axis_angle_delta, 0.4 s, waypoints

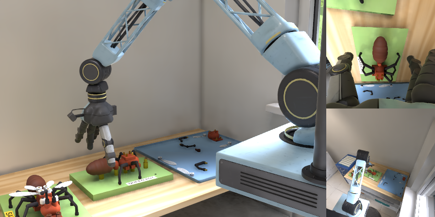R 737 128 901, 3 -1 -100, 97 -24 3, 152, tips 0 -90 176, 30 125 157, 0 88 178, -30 125 157. Camera -353 921 1361, 69 -69 -23, -71 -70 -2

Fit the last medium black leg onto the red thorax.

position: -0.4 -1.3 2.2; rotation: 0.00 -0.23 0.97 0.5; gripper: 12.6; thumb: 0.0 1.5 -0.1; index: 0.0 -0.1 0.0; middle: 0.0 -1.7 -0.1; ring: 0.0 0.0 0.0
